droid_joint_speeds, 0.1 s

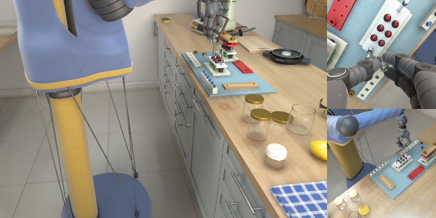R joints 115 18 -110 107 -71 17 -16, 702 30 1124, 2 1 -100, -97 -26 -2, 3, tips 0 -13 177, 15 10 178, -15 15 179. Torso joints 776. Base. Camera -206 -1273 1518, 37 79 -48, 91 -42 0

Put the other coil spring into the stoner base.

[0.19, 0.50, -0.10, 0.24, -0.08, 0.07, -0.30, 1.00, 0.000, 0.000, 0.000, 0.000, 0.000, 0.000, 0.000, 0.000, 0.000, -0.017, 0.000, 0.000, 0.00]
